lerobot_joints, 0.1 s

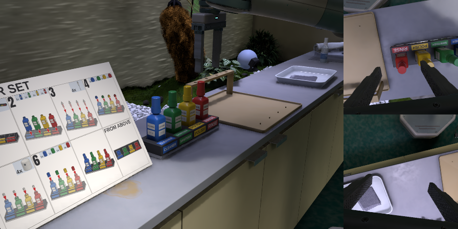R joints 116 52 -91 120 -67 99 -103, 481 -260 309, 0 0 -100, 14 99 0, 128. L joints 122 70 -113 115 -78 91 -123, 499 430 218, 1 0 -100, -24 97 0, 89. Torso joints 617. Base. Camera -354 1265 458, 74 -60 -32, -63 -78 1
{"right_j1.pos": 115.7, "right_j2.pos": 52.3, "right_j3.pos": -91.3, "right_j4.pos": 119.5, "right_j5.pos": -66.7, "right_j6.pos": 98.7, "right_j7.pos": -103.4, "right_grip.pos": 100, "left_j1.pos": 121.6, "left_j2.pos": 70.5, "left_j3.pos": -113.2, "left_j4.pos": 114.8, "left_j5.pos": -78.3, "left_j6.pos": 91.4, "left_j7.pos": -123.5, "left_grip.pos": 70, "t1.pos": 616.6, "forward.pos": 0.0, "left.pos": 0.0, "turn_left.pos": 0.0}

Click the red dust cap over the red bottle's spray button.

{"right_j1.pos": 115.7, "right_j2.pos": 52.2, "right_j3.pos": -91.2, "right_j4.pos": 119.4, "right_j5.pos": -66.7, "right_j6.pos": 98.8, "right_j7.pos": -103.4, "right_grip.pos": 100, "left_j1.pos": 126.7, "left_j2.pos": 73.0, "left_j3.pos": -111.9, "left_j4.pos": 120.7, "left_j5.pos": -74.5, "left_j6.pos": 96.0, "left_j7.pos": -119.5, "left_grip.pos": 75, "t1.pos": 616.0, "forward.pos": -0.1, "left.pos": 0.1, "turn_left.pos": 0.0}
